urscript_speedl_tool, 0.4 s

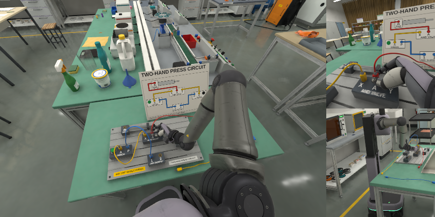R -55 600 308, -82 57 -1, -6 -6 100, 3, tips 14 27 104, 14 47 105, 5 38 52, -9 36 47. Base. Camera 669, 0 79 62, 100 0 0

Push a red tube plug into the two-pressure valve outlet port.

speedl(in_tool([-0.020, -0.005, 0.013, 0.00, 0.00, 0.00]), a=5)
rq_move(255)
set_thumb([0.000, 0.000, 0.000])
set_index([0.000, 0.000, 0.000])
set_middle([0.000, 0.000, 0.000])
set_ring([0.000, 0.000, 0.000])
set_base([0.000, 0.000, 0.000])
